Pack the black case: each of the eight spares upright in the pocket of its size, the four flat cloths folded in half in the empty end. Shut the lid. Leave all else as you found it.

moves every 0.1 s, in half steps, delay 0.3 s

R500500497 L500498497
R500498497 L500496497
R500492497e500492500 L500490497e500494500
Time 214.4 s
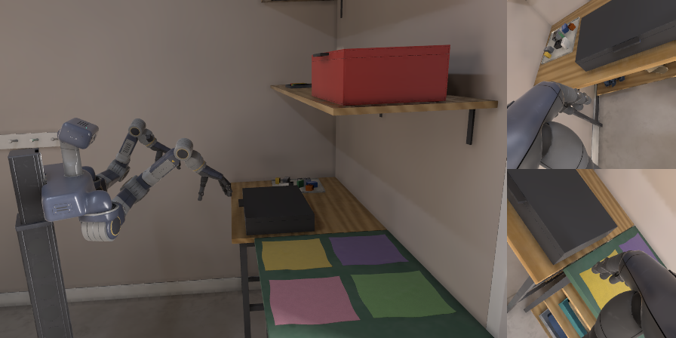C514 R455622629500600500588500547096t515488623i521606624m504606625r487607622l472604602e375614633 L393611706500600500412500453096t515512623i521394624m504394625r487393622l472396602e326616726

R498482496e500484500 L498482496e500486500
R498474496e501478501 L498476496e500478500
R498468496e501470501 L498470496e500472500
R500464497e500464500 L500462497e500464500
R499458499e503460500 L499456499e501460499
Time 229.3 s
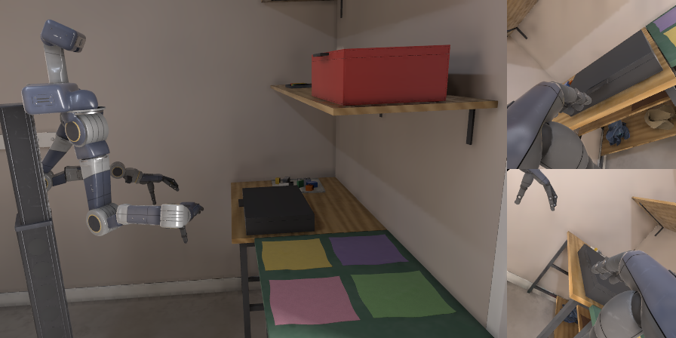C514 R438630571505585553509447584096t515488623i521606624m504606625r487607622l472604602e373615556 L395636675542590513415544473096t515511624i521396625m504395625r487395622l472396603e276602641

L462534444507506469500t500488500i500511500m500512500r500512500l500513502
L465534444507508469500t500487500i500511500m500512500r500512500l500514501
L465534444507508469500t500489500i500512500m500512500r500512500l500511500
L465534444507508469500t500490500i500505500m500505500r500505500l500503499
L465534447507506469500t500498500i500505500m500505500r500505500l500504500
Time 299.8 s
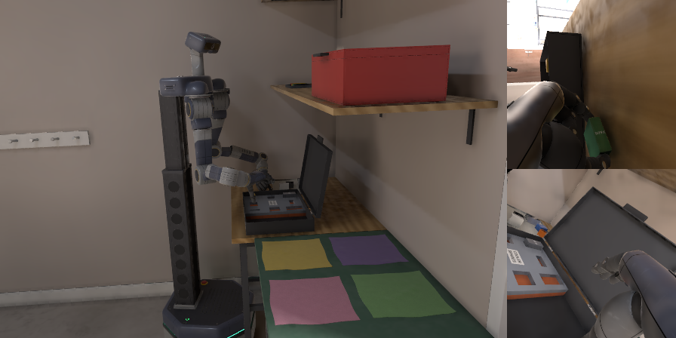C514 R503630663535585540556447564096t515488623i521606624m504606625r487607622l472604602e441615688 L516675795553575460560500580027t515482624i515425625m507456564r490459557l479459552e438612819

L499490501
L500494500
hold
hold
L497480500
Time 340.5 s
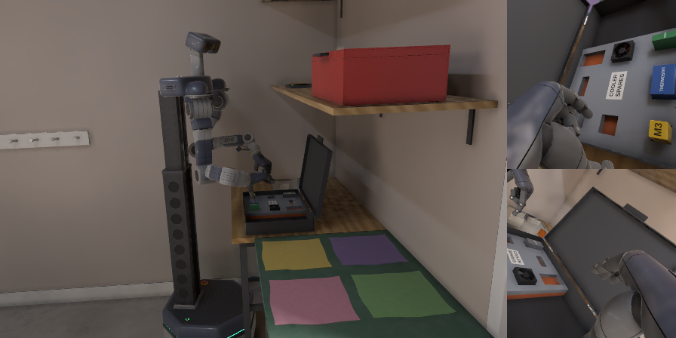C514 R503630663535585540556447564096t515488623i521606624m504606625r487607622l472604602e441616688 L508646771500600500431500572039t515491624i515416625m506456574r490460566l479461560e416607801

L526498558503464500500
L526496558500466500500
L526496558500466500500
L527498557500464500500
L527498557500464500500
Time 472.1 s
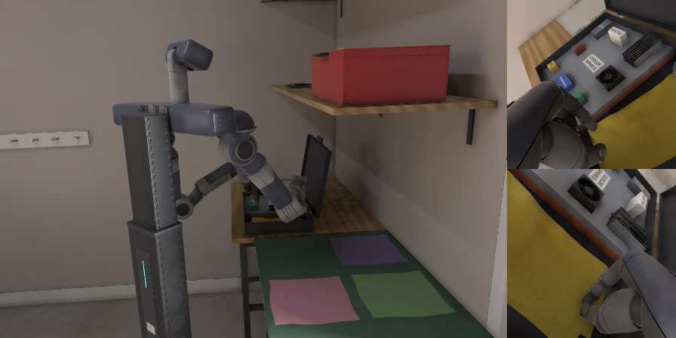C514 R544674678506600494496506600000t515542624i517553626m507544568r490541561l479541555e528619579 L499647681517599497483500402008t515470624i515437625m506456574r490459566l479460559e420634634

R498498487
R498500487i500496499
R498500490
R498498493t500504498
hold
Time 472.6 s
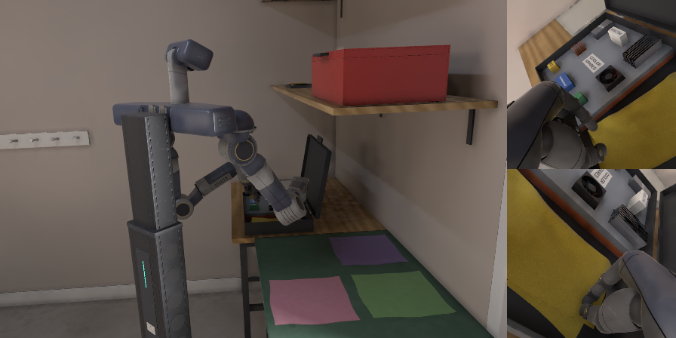C514 R543674674506600495496506600000t515542624i517553626m507544568r490541561l479541555e527621576 L499647681517599497483500402008t515470624i515437625m506456574r490459566l479460559e420634634

hold
Ri501497499
hold
R500498500499500499500
R501496501495500493500
R502494504491502489500t500503499
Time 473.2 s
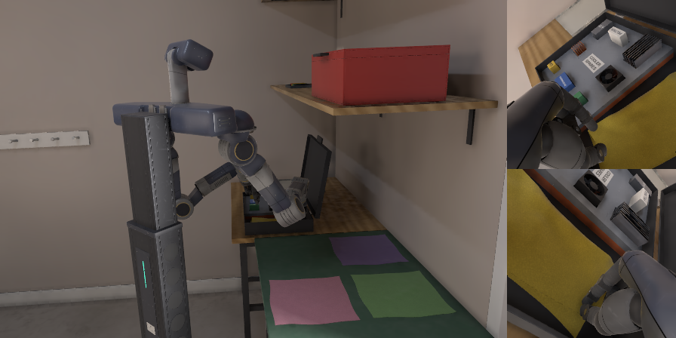C514 R543674673506600494496506600000t515541624i517553626m507544568r490541561l479541555e526621574 L499647681517599497483500402008t515470624i515437625m506456574r490459566l479460559e420634634

R502492507487502485500
R505494507485502481500
R505496507483502480500
R506498505483504480500
R509498505483504480500
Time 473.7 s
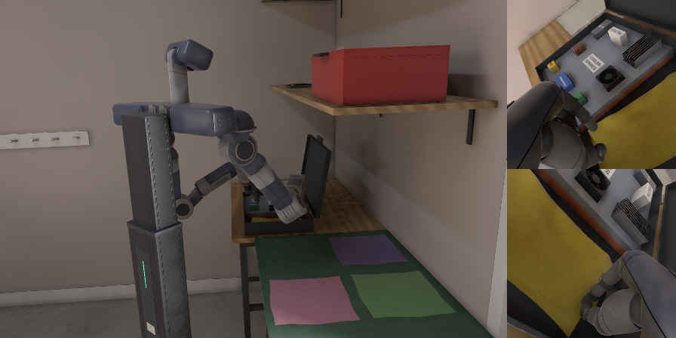C514 R545673674515598486498514599000t515541624i517553626m507544568r490541561l479541555e528619578 L499647681517599497483500402008t515470624i515437625m506456574r490459566l479460559e420634634

R507500504485502481500
R506502503491500489500
R506508500497500494500
R506508500
R504508498
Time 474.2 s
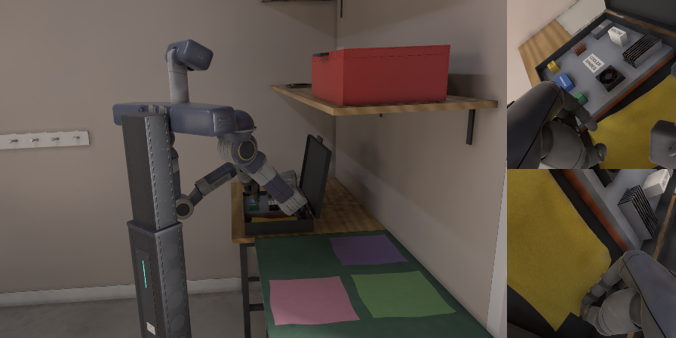C514 R548673675532591472504528596000t515541624i517553626m507544568r490541561l479541555e529615586 L499647681517599497483500402008t515470624i515437625m506456574r490459566l479460559e420634634

R501504499500500500500
Rt501506498i501496498
Ri501495498m500500499r500500499l500500499
hold
Rm500500498
R498504496r500501499
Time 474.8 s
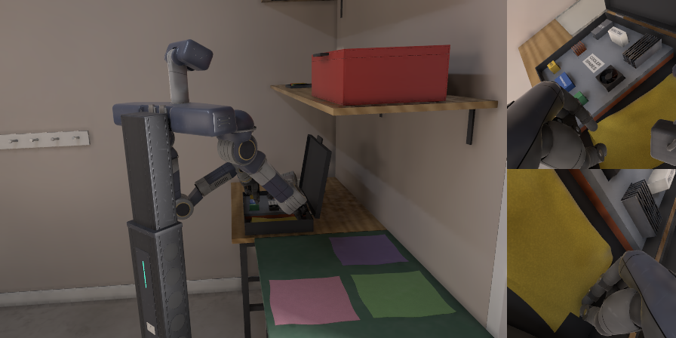C514 R549675675533590471505529596000t515541624i517552626m507544568r490541561l479541555e529614588 L499647681517599497483500402008t515470624i515437625m506456574r490459566l479460559e420634634

R498506496
Rt501507499i500495499
hold
R501506496i500495498
R501506496
R500506492i501495498
R499504489
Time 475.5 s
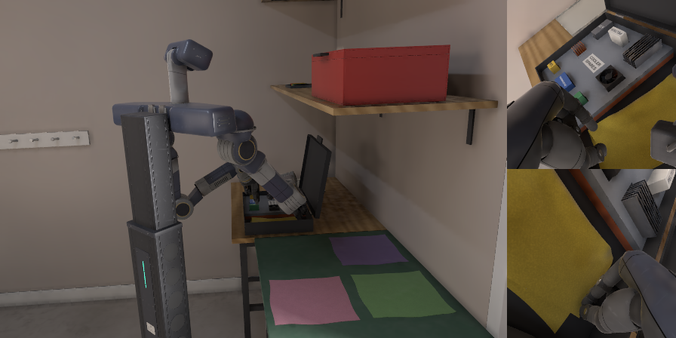C514 R549675675533590472505529596000t515541625i517551626m507544566r490542559l478541554e529614588 L499647681517599497483500402008t515470624i515437625m506456574r490459566l479460559e420634634

R499504483
R498504482
R498504482t501507498
R498504482
R498506482
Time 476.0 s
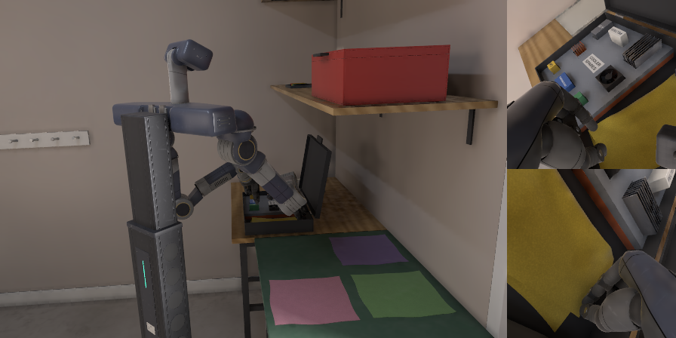C514 R549675674533590472505528596000t515542625i517552626m507544566r490542559l478541554e529615586 L499647681517599497483500402008t515470624i515437625m506456574r490459566l479460559e420634634

R498506485
R499506486
R499506489
hold
R498506493
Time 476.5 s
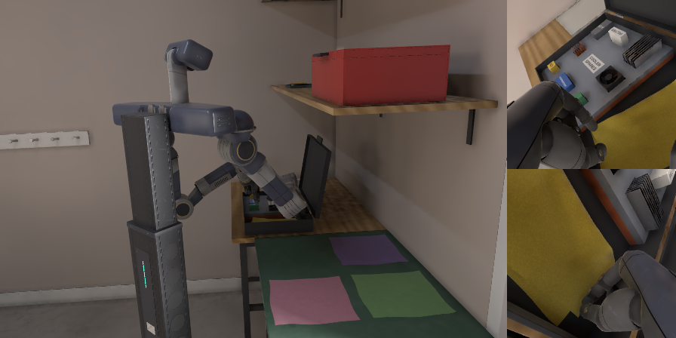C514 R549675670533590472505528596000t515542625i517552626m507544566r490542559l478541554e528617583 L499647681517599497483500402008t515470624i515437625m506456574r490459566l479460559e420634634

hold
hold
hold
hold
hold
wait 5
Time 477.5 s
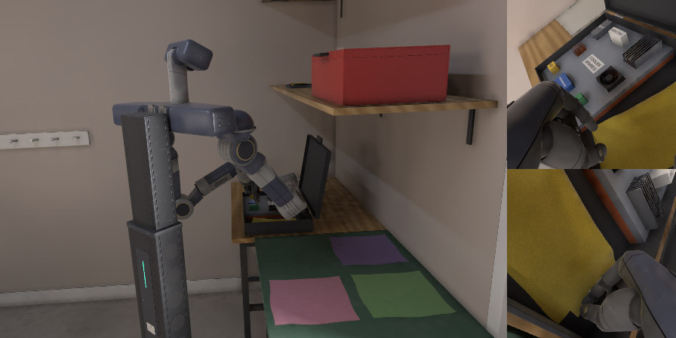C514 R549675670533590472505528596000t515542625i517552625m507544566r490542559l478541554e528617582 L499647681517599497483500402008t515470624i515437625m506456574r490459566l479460559e420634634

hold
hold
hold
hold
hold
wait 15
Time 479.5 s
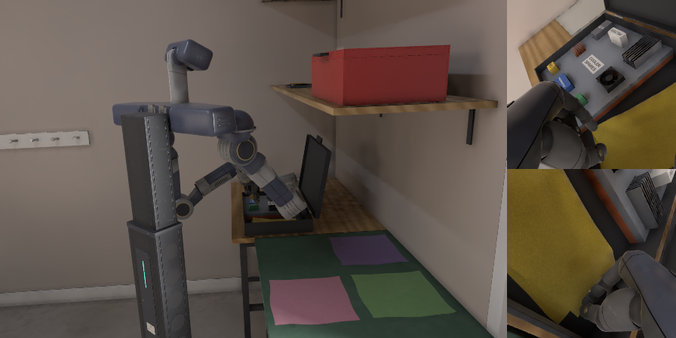C514 R549675670533590472505528596000t515542625i517552625m507544566r490542559l478541554e528617582 L499647681517599497483500402008t515470624i515437625m506456574r490459566l479460559e420634634

hold
hold
hold
hold
hold
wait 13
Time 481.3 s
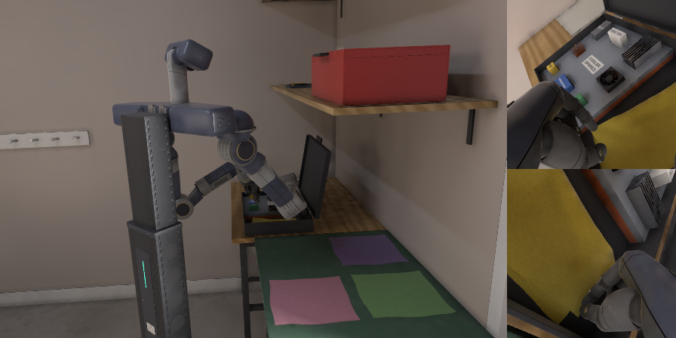C514 R549675670533590472505528596000t515542625i517552625m507544566r490542559l478541554e528617582 L499647681517599497483500402008t515470624i515437625m506456574r490459566l479460559e420634634

hold
hold
hold
hold
hold
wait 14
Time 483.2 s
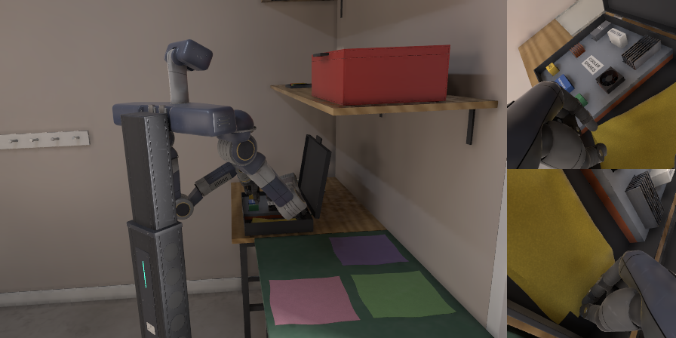C514 R549675670533590472505528596000t515541625i517552625m507544566r490542559l478541554e528617582 L499647681517599497483500402008t515470624i515437625m506456574r490459566l479460559e420634634

hold
hold
hold
hold
hold
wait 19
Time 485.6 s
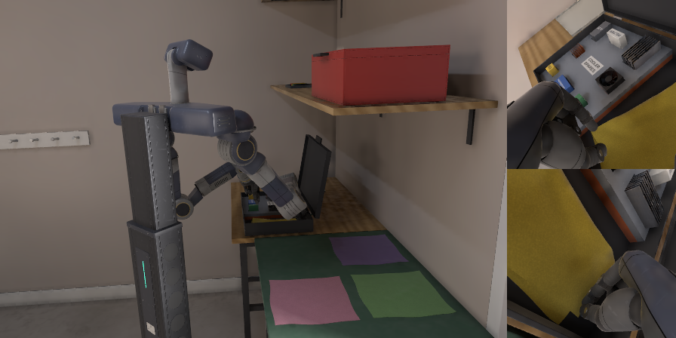C514 R549675670533590472505528596000t514541625i517552625m507544566r490542559l478541554e528617582 L499647681517599497483500402008t515470624i515437625m506456574r490459566l479460559e420634634

hold
hold
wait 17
R498488496t501507498 L497498497t500505500i500495500
R498470493t501497500i500504501m500500502r500499501l501500501 L494496497t500513500i500486500
R498442493500500503500t500481500i498520501m500500506r500500502l501499504 L490494493t500518500i500481500
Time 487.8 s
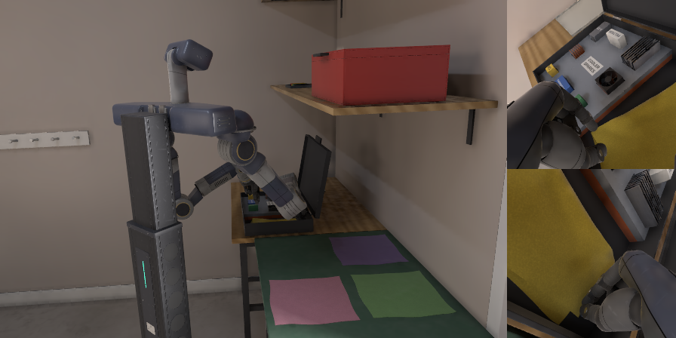C514 R549675670533590472505528596000t514541625i517552625m507544566r490542559l478541554e528617582 L499647681517599497483500402008t515470624i515437625m506456574r490459566l479460559e420634634

R497422492502502507500t501474500i498527500m500500506r500497504l500500503 L484492491
R497410489509504517500t500474499i499525499m500500503r500498504l500500503 L482490487500504500500
R499406483514506526500t500484499m500500502r500498503l500500502 L484488485500508500500
R502416477517506529500m499500502r500500502e517494475 L485488484500508500500
R502432474517508529500 L488492481500510500500
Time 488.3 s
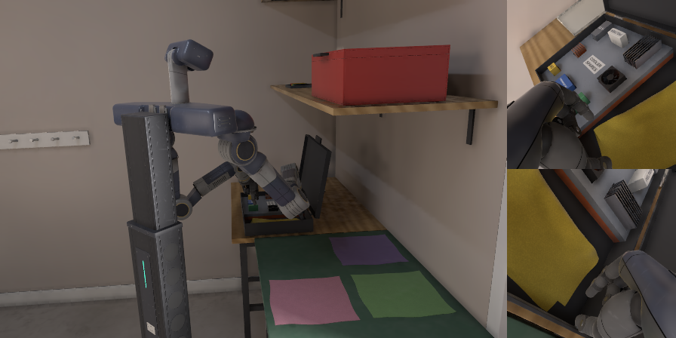C514 R548661668529592472505527596020t515522625i515573626m507544572r490540562l478540557e530616581 L497646680517599497482500402034t515487625i515419625m506456574r490459566l479460559e419635633

R503460467514512521500r500501501l500499501 L496496478500512500500
R504486460511516512500m500500501r500501501 L504498474500516500500
R506498449509520508500 L516500471500520500500
R512500436505526507500l501500500 L527500465500524500500
R518500424503530506500 L538500459500526500500
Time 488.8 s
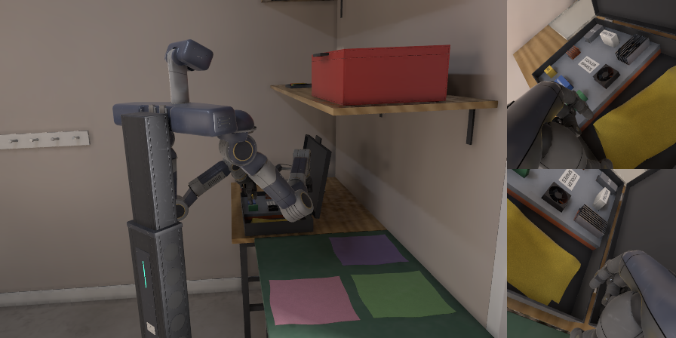C514 R548645662506599486508514599036t515511624i515582625m506544574r490540565l478539559e533617573 L495644675516599495473500404037t515489624i515418625m506456574r490459566l479460559e415635632

R519502417503532506500 L543502455500530500500
R518502411502534507500 L546502452500530500500
R518502408502534507500 L547502451499528499500
R515502411502532504500 L544502451499526499500
R514502416503528503500 L541502451500522500500
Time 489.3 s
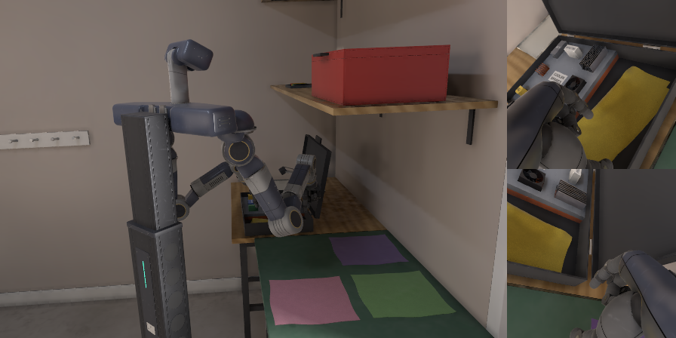C514 R552645642496600491533510594036t515511624i515582625m506543574r490540566l479539559e522626560 L504644664514599492450500413037t515489624i515418625m506456574r490459566l479460559e417635633

R513504420503524503500 L537506450500520500500
R510508423503522503500 L534508450500518500500
R509512425503522503500 L531512447500516500500
R509514425503520503500 L533514446499514499500
R508518426503520503500 L531518445499514499500
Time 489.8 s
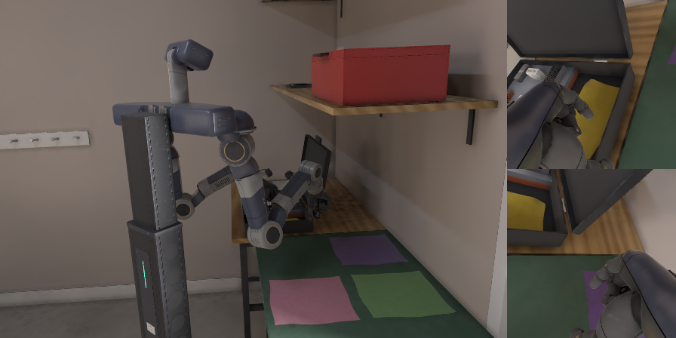C514 R557646619490599497557509581036t515511624i515582625m506543574r490540566l479539559e504633553 L516646650512599488432499427037t515489624i515418625m506456574r490459566l479460559e423634633

R508522426504518501500 L531522445500512500500
R508524426504518501500 L531526442500512500500
R508528426504518501500 L531528442500512500500
R508530426504516501500 L530528440499510499500
R506532427504514501500 L528530439499508499500
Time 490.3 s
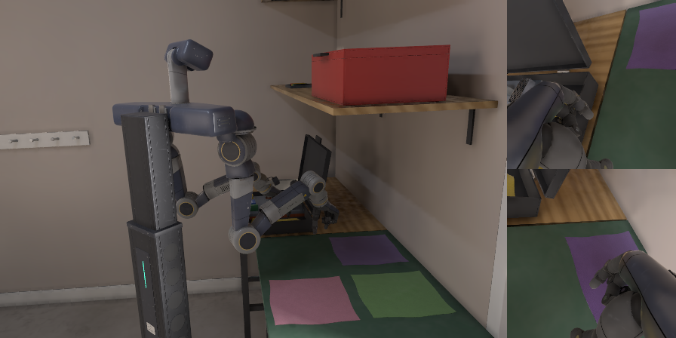C514 R559651599488599503572506570036t515511624i515582625m506543574r490540566l479539559e487636555 L525651635509599487423499436037t515489624i515418625m506456574r490459566l479460559e428633633

R505528435504512501500 L526530445500508500500
R503526443501510501500 L522526452500506500500
R501520457501508501500 L515520462
R499514472503506500500 L509514473
R499506486 L504506487
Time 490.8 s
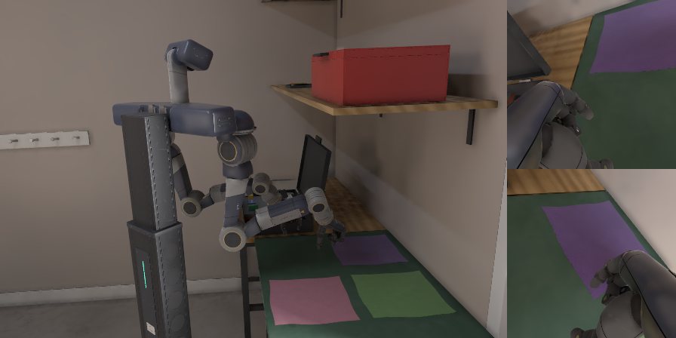C514 R562659580487599510580505559036t515511624i515582625m506543574r490540566l479539559e478636560 L534659619508599486418498443037t515489624i515418625m506456574r490459566l479460559e434631631

L500500497500502500500
hold
hold
hold
hold
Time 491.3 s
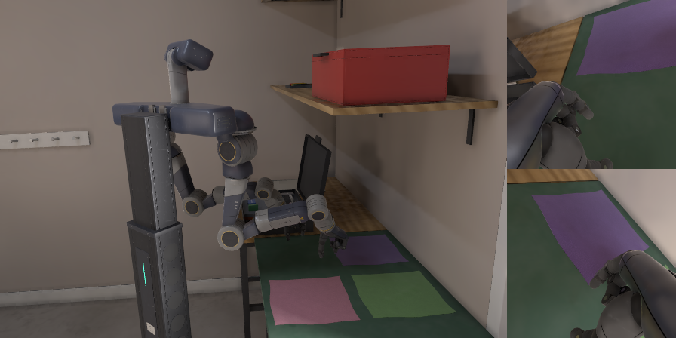C514 R562662575487599511582504556036t515511624i515582625m506543574r490540566l479539559e477635562 L536662614508599486417498444037t515489624i515418625m506456574r490459566l479460559e436630630

L494498500
hold
L496500502
hold
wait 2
B500500497
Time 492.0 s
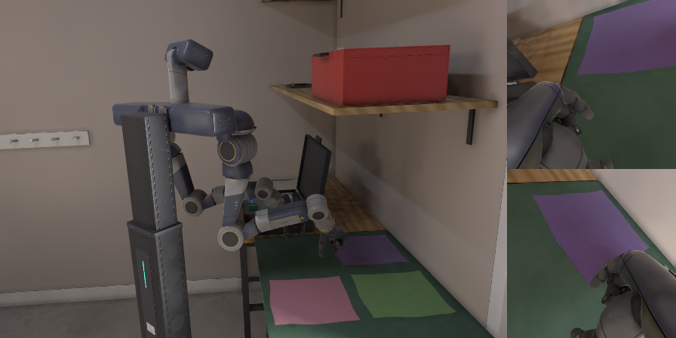C514 R562662575487599511582504556036t515511624i515582625m506543574r490540566l479539559e477635562 L536662615508599486417498444037t515489624i515418625m506456574r490459566l479460559e436630630

B500500487
B500500474
B500500460
L497498497 B500500449
B500500439
B500500432
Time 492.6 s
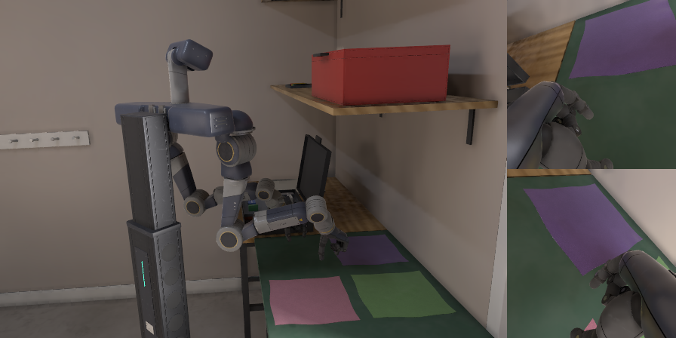C514 R562662568488599512585504552036t515511624i515582625m506543574r490540566l479539559e476635560 L537662609507599485414498449037t515489624i515418625m506456574r490459566l479460559e438630630

B500500428
B500500427
B500500428
B500500432
B500500439
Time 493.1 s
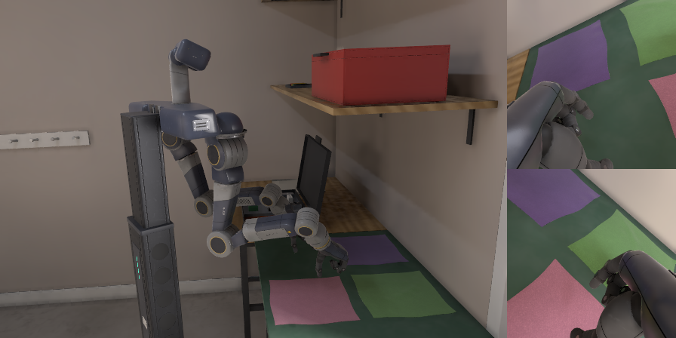C514 R555662536491599514595504529036t515511624i515582625m506543574r490540566l479539559e470635550 L541662582503599484404498471037t515489624i515418625m506456574r490459566l479460559e449630627

B500500448
B500500459
B500500472
B500500486
hold
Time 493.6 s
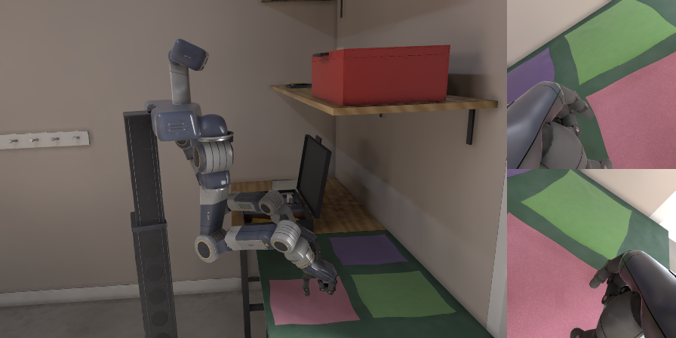C514 R542662509495599516600504506036t515511624i515582625m506543574r490540566l479539559e462635542 L539662557499599484400498494037t515489624i515418625m506456574r490459566l479460559e460630621

hold
hold
hold
R497500500 L497500500
R499506501 L497506500
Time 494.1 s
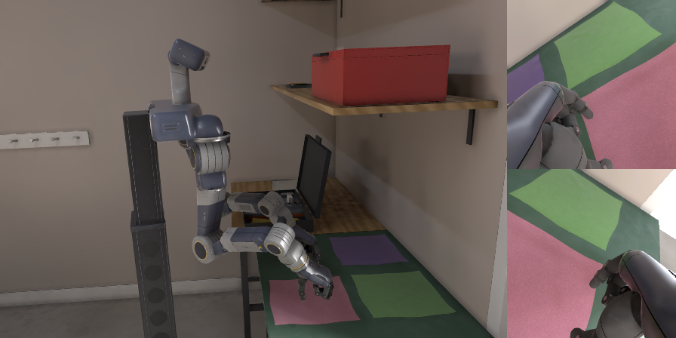C514 R539662505495599516600504503036t515511624i515582625m506543574r490540566l479539559e460635540 L538662553499599484400498498037t515489624i515418625m506456574r490459566l479460559e463630620

R497514503 L499516501
R497522503 L499524501
R499530501 L499530501
R499534501 L497534503
R497534503 L496534502
R497530503 L497532500
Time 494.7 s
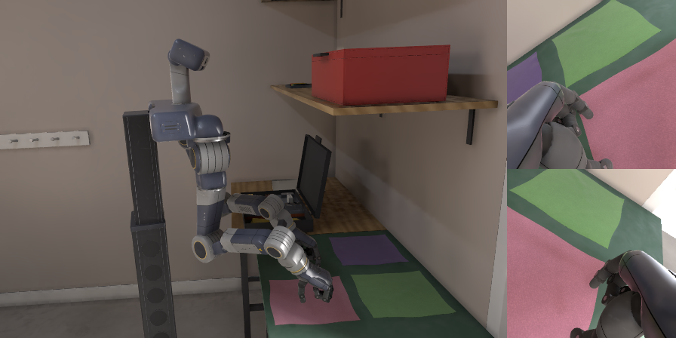C514 R539665505495599516600504503036t515511624i515582625m506543574r490540566l479539559e460635541 L538665553498599484400498498037t515489624i515418625m506456574r490459566l479460559e462630620

R499526501 L497526500
R499520501 L499518501
R499512501 L499514501
hold
R499500501
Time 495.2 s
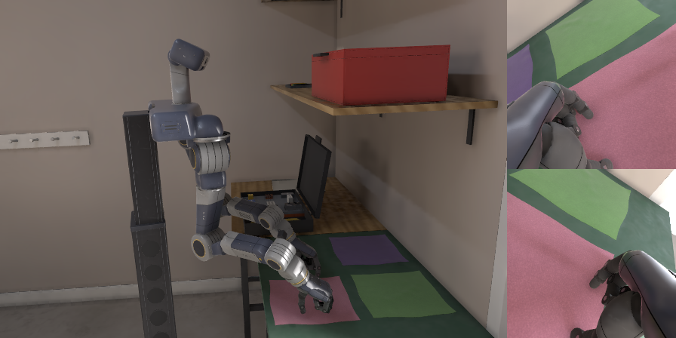C514 R539674506495599516600504503036t515511624i515582625m506543574r490540566l479539559e459635544 L538674553499599484400498498037t515489624i515418625m506456574r490459566l479460559e461631621

hold
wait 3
R497498503
hold
hold
hold
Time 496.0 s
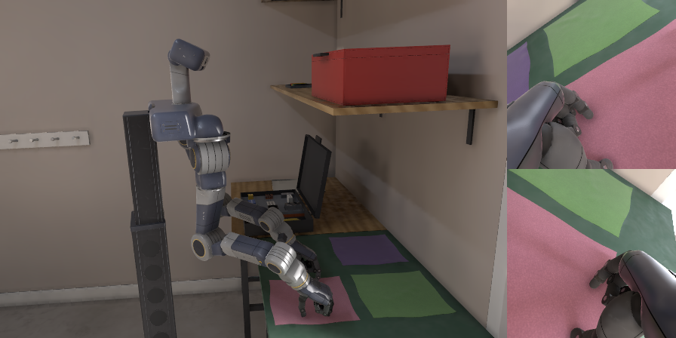C514 R539676506495599516600504503036t515511624i515582625m506543574r490540566l479539559e459635544 L538676553499599484400498498037t515489624i515418625m506456574r490459566l479460559e461631621

L497500500
R497502503 L497504500
L497506500
R499502501 L497508500
R499502501 L497510500
R499504501
hold
